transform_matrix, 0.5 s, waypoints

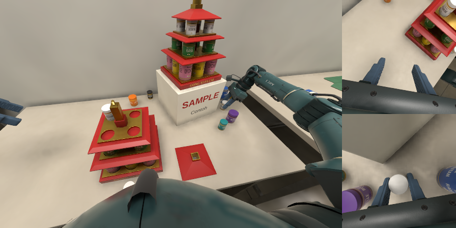R 572 -413 774, 10 40 -91, 97 -25 0, 36. L 414 382 975, 25 -43 -86, -86 -50 0, 60. Base. Head -10 44. Camera 110 -14 1198, 71 -12 -69, -17 -99 0
right matrix: 0.234 0.967 0.099 0.572 0.883 -0.254 0.395 -0.413 0.407 -0.005 -0.913 0.774; gripper: 0.036
left matrix: 0.434 -0.864 0.255 0.414 -0.747 -0.503 -0.434 0.382 0.503 -0.002 -0.864 0.975; gripper: 0.060
base: 0.000 0.000 0.000
head: -0.173 0.767

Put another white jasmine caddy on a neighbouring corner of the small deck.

right matrix: 0.234 0.967 0.099 0.572 0.883 -0.254 0.395 -0.413 0.407 -0.005 -0.913 0.796; gripper: 0.024
